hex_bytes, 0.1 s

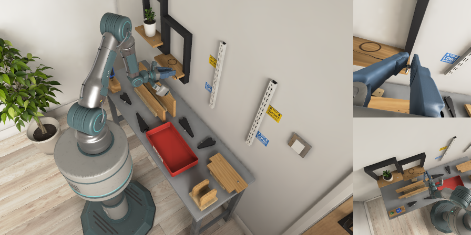R 0 1049 1214, 84 23 49, 50 -1 -86, 10. Base. Camera 1373, 2 77 64, 100 -2 0

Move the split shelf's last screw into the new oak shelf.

7C095A7D375077180FE81800800800
